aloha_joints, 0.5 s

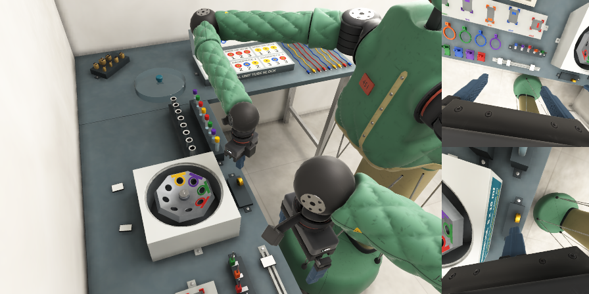R joints 84 37 -94 127 -99 87 -29, 562 -37 124, 0 0 -100, -87 -50 0, 0. L joints 108 71 -94 123 102 -98 52, 609 377 350, 0 0 -100, 0 -100 0, 110. Torso joints 693. Base. Camera 853 607 947, -23 -65 -73, -95 31 2
[1.890, 1.244, -1.635, 2.147, 1.781, -1.710, 0.914, 1.00, 1.467, 0.644, -1.646, 2.218, -1.724, 1.510, -0.507, 0.00, 0.693, 0.000, 0.000, 0.000]

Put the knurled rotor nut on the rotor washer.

[1.891, 1.244, -1.634, 2.146, 1.783, -1.712, 0.914, 1.00, 1.470, 0.646, -1.693, 2.236, -1.759, 1.474, -0.878, 0.00, 0.691, 0.000, 0.000, 0.000]
